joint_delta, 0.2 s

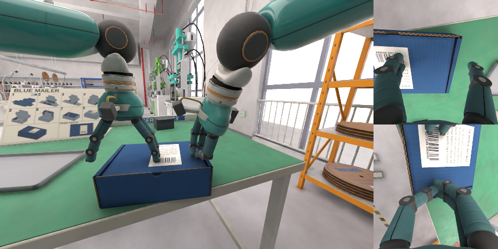R joints 106 59 -96 120 68 -58 92, 476 -87 93, 37 17 -91, 93 -1 38, 0, tips 0 -3 144, 12 3 146, -12 4 146. L joints 92 44 -70 94 85 -92 -21, 489 86 96, 2 5 -100, 1 100 5, 126, tips 0 75 146, 12 -72 147, -12 -72 147. Torso joints 461. Base. Head -9 14. Camera 198 -15 238, 96 -15 -24, -16 -99 0

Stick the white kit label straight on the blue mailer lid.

R498499499498497501500500t500505498i500494497m500495498 L500497494505500491503500t500499499i500499500m500505502
